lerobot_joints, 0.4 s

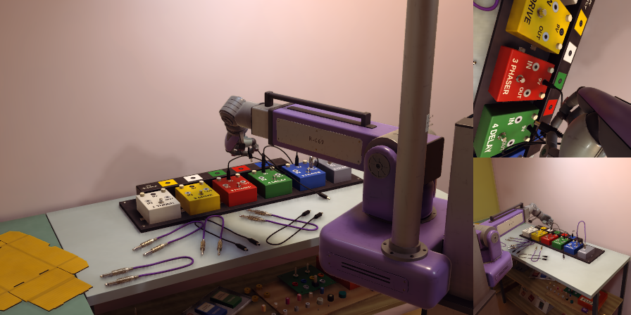R joints 6 90 50 -37 -64 -32, 633 -197 157, -19 -80 -57, 89 10 -44, 0, tips 17 37 104, 19 57 104, 7 32 70, -8 29 64, -17 31 56. Torso joints 649. Base. Camera -507 1215 797, 61 -72 -34, -77 -64 -2
{"j1.pos": 6.2, "j2.pos": 90.1, "j3.pos": 50.2, "j4.pos": -36.5, "j5.pos": -63.6, "j6.pos": -32.2, "grip.pos": 0, "thumb_x.pos": 17.4, "thumb_y.pos": 36.9, "thumb_z.pos": 103.9, "index_x.pos": 19.0, "index_y.pos": 57.2, "index_z.pos": 103.6, "middle_x.pos": 6.9, "middle_y.pos": 32.1, "middle_z.pos": 69.6, "ring_x.pos": -8.3, "ring_y.pos": 28.8, "ring_z.pos": 64.0, "little_x.pos": -17.3, "little_y.pos": 31.3, "little_z.pos": 56.2, "t1.pos": 649.5, "forward.pos": 0.0, "left.pos": 0.0, "turn_left.pos": 0.0}

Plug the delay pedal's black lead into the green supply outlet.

{"j1.pos": 3.2, "j2.pos": 87.1, "j3.pos": 98.7, "j4.pos": -50.0, "j5.pos": -63.5, "j6.pos": -11.7, "grip.pos": 1, "thumb_x.pos": 18.7, "thumb_y.pos": 45.9, "thumb_z.pos": 98.9, "index_x.pos": 21.2, "index_y.pos": 47.7, "index_z.pos": 98.1, "middle_x.pos": 6.9, "middle_y.pos": 32.1, "middle_z.pos": 69.5, "ring_x.pos": -7.8, "ring_y.pos": 29.2, "ring_z.pos": 63.3, "little_x.pos": -16.4, "little_y.pos": 30.9, "little_z.pos": 57.1, "t1.pos": 649.5, "forward.pos": -0.1, "left.pos": 0.0, "turn_left.pos": 0.0}
